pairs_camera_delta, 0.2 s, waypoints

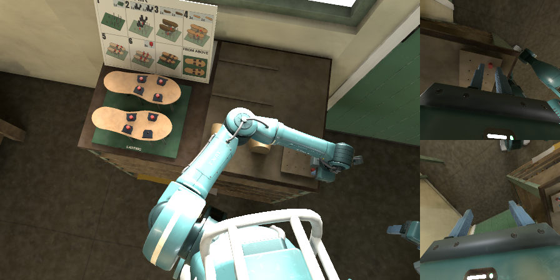R 557 278 872, 1 26 96, -88 -46 13, 80. L 365 98 1063, -1 25 97, -19 95 -25, 25. Base. Camera 1951, 0 -26 -97

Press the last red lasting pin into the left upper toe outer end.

R: position x=+0 y=+0 z=+0 | L: position x=+0 y=+0 z=+0 rotation rx=+0.0 ry=+0.1 rz=+0.0 | base forward=+0 left=+0 turn_left=+0.0
